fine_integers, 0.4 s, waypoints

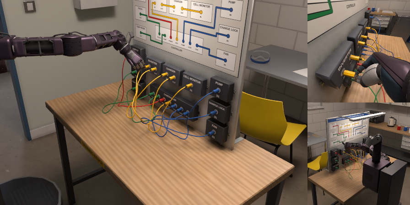R 700 -333 1047, 59 10 -80, -6 -98 -17, 0, tips 11 35 103, 13 49 107, 5 37 57, -8 33 50, -18 33 46. Base. Camera -138 -1515 1568, 54 71 -45, 79 -61 0
70011,-33302,104746,-28461,1587,-9269,0,1087,3454,10308,1309,4859,10662,517,3650,5676,-788,3344,5046,-1756,3284,4575,0,0,0

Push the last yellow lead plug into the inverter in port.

70766,-32841,104468,-28389,1437,-9321,56,1415,4832,9711,1707,2560,9661,517,3650,5376,-788,3344,4846,-1756,3384,4375,9,2,5
